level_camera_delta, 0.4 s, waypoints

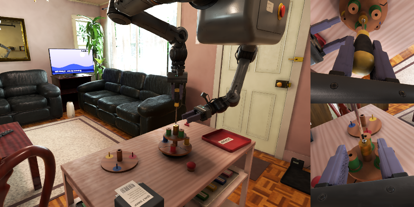R 169 343 953, -92 26 -31, -32 0 95, 47. L 111 220 932, 1 100 1, -98 1 19, 27. Base. Camera 1330, 0 27 96, 100 -1 0

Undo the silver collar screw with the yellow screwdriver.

R500500500 L498500500501601501490
